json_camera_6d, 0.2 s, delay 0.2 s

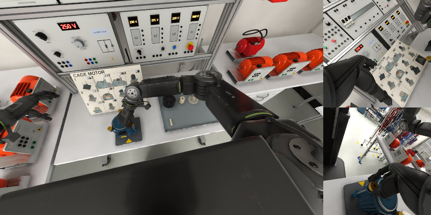R -166 88 572, 0 50 86, -62 68 -40, 5, tips 4 26 104, 23 50 106, 6 38 59, -8 35 52, -18 34 47. L -449 -2 444, 9 10 99, -20 98 -8, 81, tips 13 10 103, 18 -89 104, 3 -90 105, -11 -90 102, -24 -88 86. Base. Camera 721, 0 -50 -86
{"right": {"position": [-0.166, 0.088, 0.572], "rotation": [0.788, 0.533, -0.308, -0.616, 0.680, -0.398], "gripper": 0.005, "thumb": [0.004, 0.026, 0.104], "index": [0.023, 0.050, 0.106], "middle": [0.006, 0.038, 0.059], "ring": [-0.008, 0.035, 0.052], "little": [-0.018, 0.034, 0.047]}, "left": {"position": [-0.449, -0.002, 0.444], "rotation": [0.974, 0.195, -0.113, -0.205, 0.975, -0.082], "gripper": 0.081, "thumb": [0.013, 0.010, 0.103], "index": [0.018, -0.089, 0.104], "middle": [0.003, -0.090, 0.105], "ring": [-0.011, -0.090, 0.102], "little": [-0.024, -0.088, 0.086]}, "base": [0.000, 0.000, 0.000]}

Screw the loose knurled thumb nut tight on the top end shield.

{"right": {"position": [-0.166, 0.088, 0.573], "rotation": [0.788, 0.534, -0.308, -0.616, 0.680, -0.398], "gripper": 0.000, "thumb": [0.017, 0.033, 0.102], "index": [0.015, 0.043, 0.103], "middle": [0.006, 0.037, 0.058], "ring": [-0.008, 0.034, 0.051], "little": [-0.017, 0.034, 0.048]}, "left": {"position": [-0.449, -0.002, 0.444], "rotation": [0.974, 0.195, -0.113, -0.205, 0.975, -0.082], "gripper": 0.081, "thumb": [0.013, 0.010, 0.103], "index": [0.018, -0.089, 0.104], "middle": [0.003, -0.089, 0.105], "ring": [-0.011, -0.090, 0.102], "little": [-0.024, -0.088, 0.086]}, "base": [0.000, 0.000, 0.000]}
